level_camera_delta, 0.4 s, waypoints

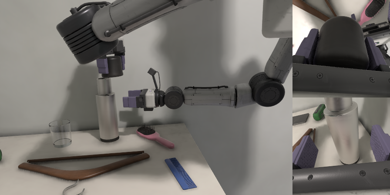R -81 237 950, -99 0 13, 13 0 99, 94. L -126 107 874, 0 100 0, 60 0 80, 72. Camera 408, -1 24 97, 100 6 0

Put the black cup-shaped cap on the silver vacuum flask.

R415512514500500500500 L454508586500477500487
